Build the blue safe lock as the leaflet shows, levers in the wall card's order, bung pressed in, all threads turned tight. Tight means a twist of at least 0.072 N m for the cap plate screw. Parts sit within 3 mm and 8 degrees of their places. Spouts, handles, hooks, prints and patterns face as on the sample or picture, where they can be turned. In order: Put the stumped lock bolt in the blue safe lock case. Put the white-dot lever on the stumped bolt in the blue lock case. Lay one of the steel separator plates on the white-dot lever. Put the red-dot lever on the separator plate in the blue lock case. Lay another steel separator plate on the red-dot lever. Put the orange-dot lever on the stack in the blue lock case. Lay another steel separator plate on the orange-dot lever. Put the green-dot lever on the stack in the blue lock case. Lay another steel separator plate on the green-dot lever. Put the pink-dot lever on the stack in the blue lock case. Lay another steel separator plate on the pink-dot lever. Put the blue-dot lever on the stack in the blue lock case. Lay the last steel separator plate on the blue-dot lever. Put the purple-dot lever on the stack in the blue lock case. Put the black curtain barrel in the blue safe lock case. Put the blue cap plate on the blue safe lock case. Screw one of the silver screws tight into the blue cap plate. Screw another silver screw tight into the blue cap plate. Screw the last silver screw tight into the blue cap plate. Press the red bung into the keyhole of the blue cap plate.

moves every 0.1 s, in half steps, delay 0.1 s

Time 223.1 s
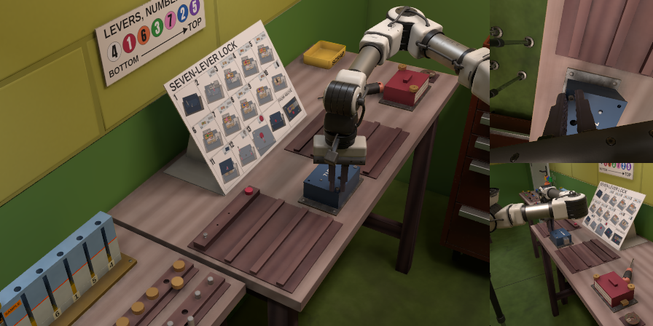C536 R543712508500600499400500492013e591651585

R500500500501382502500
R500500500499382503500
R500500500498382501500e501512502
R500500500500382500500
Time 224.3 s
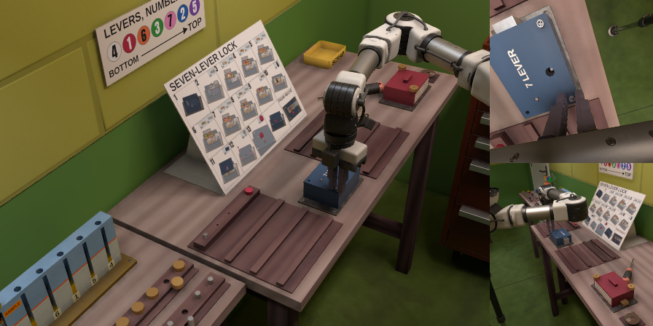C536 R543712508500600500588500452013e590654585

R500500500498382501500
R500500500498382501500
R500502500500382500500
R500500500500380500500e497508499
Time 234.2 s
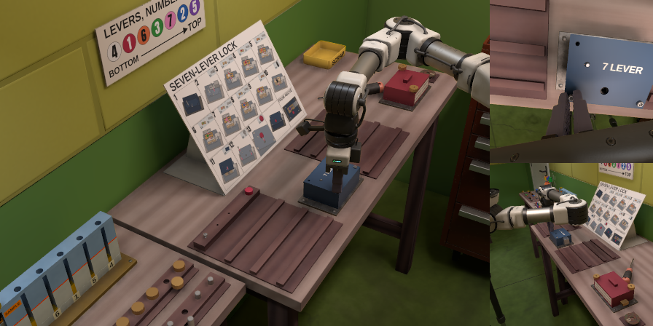C536 R543712507499600500543500590007e591657585

R500500500502620499500
R498500501502620499500e497500499
R498500501500618500500
R498500501500618500500
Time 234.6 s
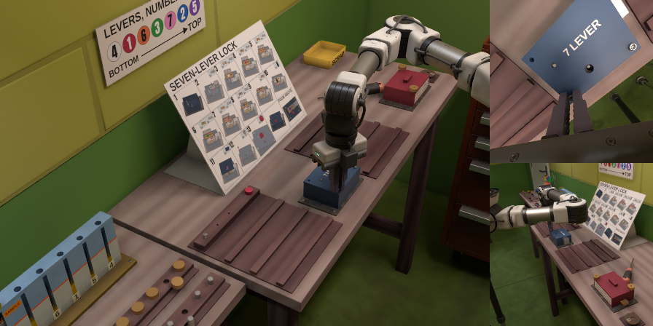C536 R543712507500600500593500536007e590656585

R500500500502620499500
R500500500502620499500
R500500500502618499500
R500500500500618500500e502498499
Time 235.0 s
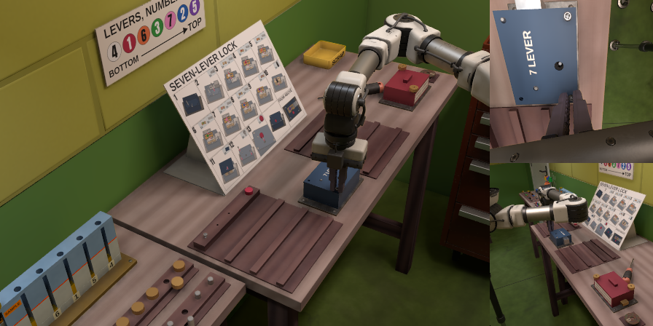C536 R543712507500600500588500453007e590655585

R500500500502618499500
R500500500502620499500
R500500500502620499500e498494501
R500500500502618499500
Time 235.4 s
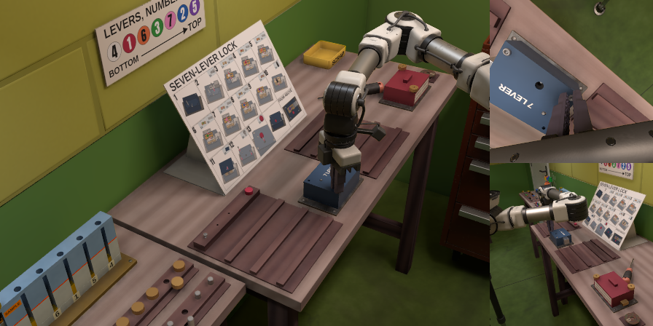C536 R543712507500600500511500401007e590653585

R500500500502618499500
R500500500502620499500
R500500500502620499500e499496498
R500500500502618499500
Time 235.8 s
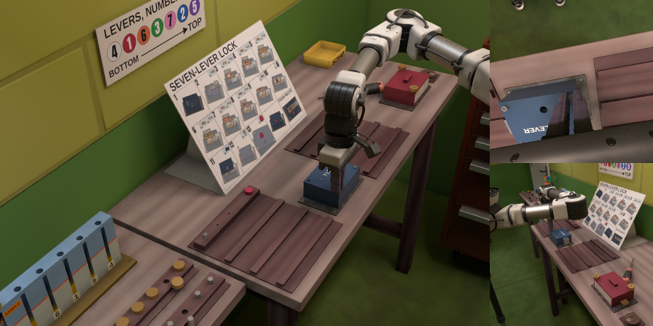C536 R543712507500600500432500427007e590652585

R500502500502618499500
R500502500502618499500
R500502500502618499500e499494498
R500502500500590500500
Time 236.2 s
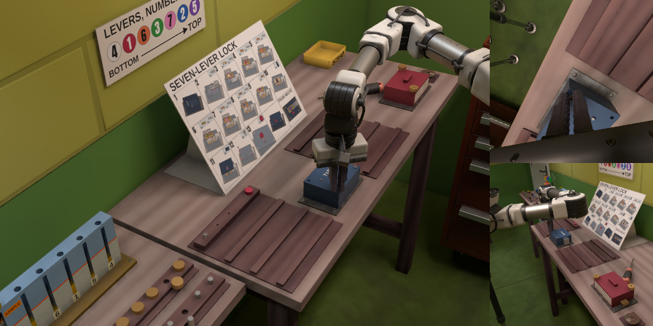C536 R543712507500600500400500503007e591650585

R500502500500544500500
hold
hold
R500502500500500500510
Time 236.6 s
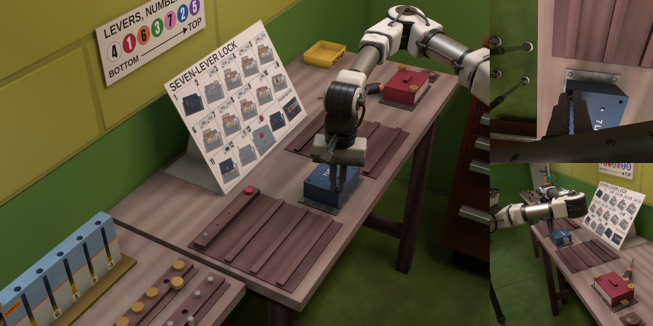C536 R543712507500600500403500522007e591650585

R500502500500500500506
hold
hold
R500502500500498500500
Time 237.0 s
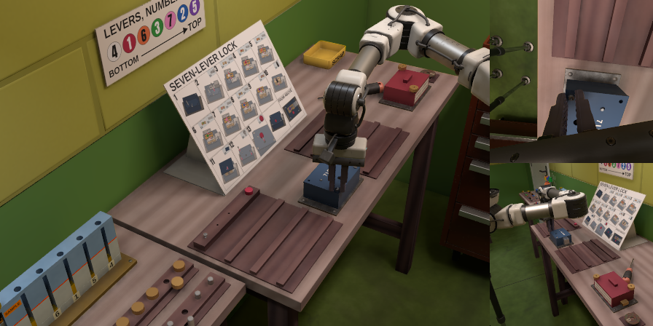C536 R543712507500600500403500523013e591650585

R500500500500468500500
R500498500500422500500
R500500500500392500500
R500500500498384501500
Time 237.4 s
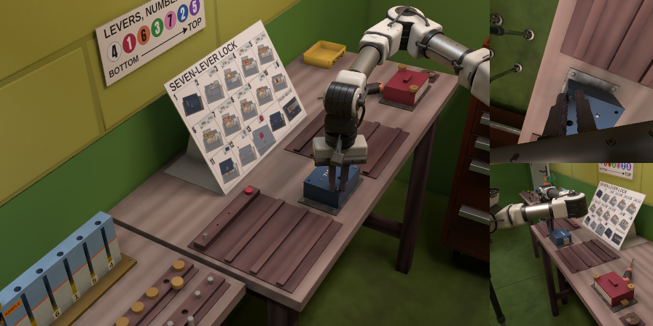C536 R543712507500600500403500477013e590650585

R500500500498382501500e501514502
R500500500500380500500
R500500500500380500500
R500500500498382501500
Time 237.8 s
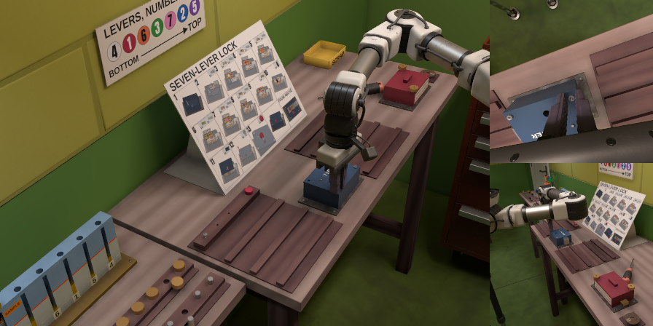C536 R543712507500600500454501411013e590652585

R500500500498382501500
R500500500498382501500
R500500500500382500500e497512499
R500500500500382500500
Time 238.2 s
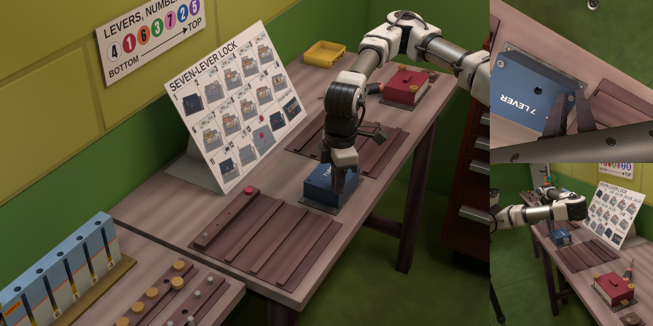C536 R543712507500600500537500407013e590654585

R500500500498380501500
R500502500498380501500
R500500500498382501500e503508501
R500500500500382500500
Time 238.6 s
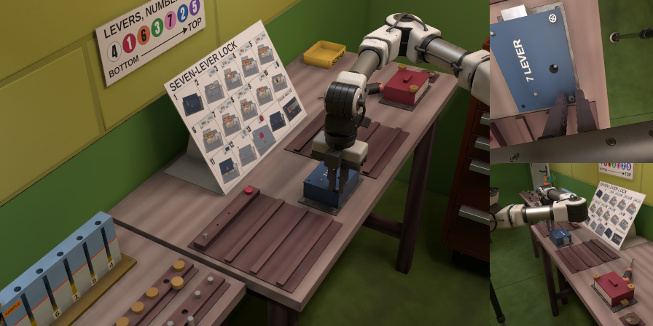C536 R543712507500600500594500467013e590655585

R500498500500382500500
R498498501498382501500
R500502500498382501500
R500500500498380501500
